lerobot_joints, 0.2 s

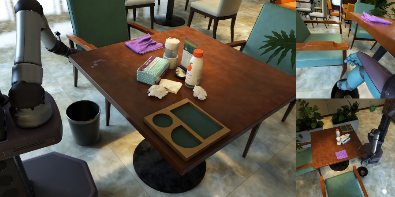R joints -73 52 -3 85 104 -36 -24, 372 569 629, 15 46 -88, 97 -23 4, 68, tips 15 5 124, 21 88 126, 4 88 125, -12 89 122, -27 91 108. Torso joints 427. Base. Camera 86 -814 1402, 40 68 -61, 88 -46 7
{"j1.pos": -72.6, "j2.pos": 52.2, "j3.pos": -2.5, "j4.pos": 85.2, "j5.pos": 104.0, "j6.pos": -35.7, "j7.pos": -23.7, "grip.pos": 71, "thumb_x.pos": 15.0, "thumb_y.pos": 5.4, "thumb_z.pos": 124.3, "index_x.pos": 21.1, "index_y.pos": 88.0, "index_z.pos": 125.6, "middle_x.pos": 4.2, "middle_y.pos": 88.4, "middle_z.pos": 125.3, "ring_x.pos": -12.3, "ring_y.pos": 89.4, "ring_z.pos": 121.6, "little_x.pos": -27.4, "little_y.pos": 91.1, "little_z.pos": 108.5, "t1.pos": 427.1, "forward.pos": 0.0, "left.pos": 0.0, "turn_left.pos": 0.0}

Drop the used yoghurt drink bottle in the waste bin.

{"j1.pos": -64.9, "j2.pos": 45.9, "j3.pos": 4.9, "j4.pos": 80.1, "j5.pos": 118.2, "j6.pos": -42.3, "j7.pos": -44.1, "grip.pos": 71, "thumb_x.pos": 15.1, "thumb_y.pos": 4.8, "thumb_z.pos": 124.2, "index_x.pos": 21.1, "index_y.pos": 88.2, "index_z.pos": 125.6, "middle_x.pos": 4.1, "middle_y.pos": 88.8, "middle_z.pos": 125.1, "ring_x.pos": -12.2, "ring_y.pos": 89.2, "ring_z.pos": 121.6, "little_x.pos": -27.4, "little_y.pos": 91.1, "little_z.pos": 109.0, "t1.pos": 427.3, "forward.pos": 0.1, "left.pos": -0.1, "turn_left.pos": 0.0}
